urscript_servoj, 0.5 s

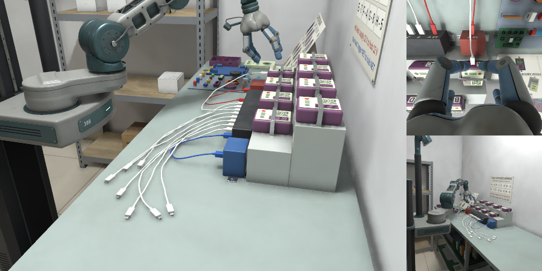R joints -44 -12 56 36 47 71 -38, 586 505 973, 30 2 -95, 64 74 21, 90, tips 0 -26 157, 26 0 157, 0 83 157, -87 0 157. Torso joints 571. Base. Camera 743 -795 1276, -26 86 -44, 96 28 -1
servoj([-0.7658, -0.2051, 0.9841, 0.6291, 0.8143, 1.2413, -0.6694])
rq_move(113)
set_thumb([0.000, -0.026, 0.157])
set_index([0.026, 0.000, 0.157])
set_middle([0.000, 0.083, 0.157])
set_ring([-0.087, 0.000, 0.157])
set_torso([0.571])
set_base([0.000, 0.000, 0.0000])

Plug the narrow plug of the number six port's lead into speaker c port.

servoj([-0.8102, -0.1400, 0.9823, 0.6322, 0.8033, 1.2456, -0.6694])
rq_move(112)
set_thumb([0.000, -0.027, 0.157])
set_index([0.027, 0.000, 0.157])
